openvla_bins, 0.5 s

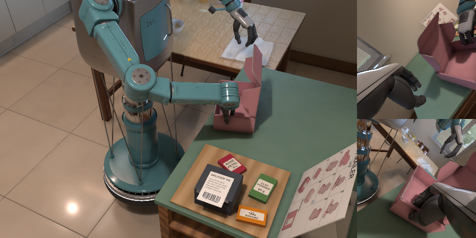R 182 -1 1390, 2 75 67, 33 -63 70, 5, tips 14 34 124, 22 52 125, 4 55 125. L 267 -316 1537, 8 77 63, -79 -33 51, 22, tips 16 -28 124, 21 -66 125, 5 -65 125. Base. Camera 1780, -2 -75 -66

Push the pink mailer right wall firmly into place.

148 152 101 128 116 117 0 128 128 128 128 128 128 128 128 128 128 128 128 128 128 128 58 128 128 128 128 128 128 128 128 128 128 128 128
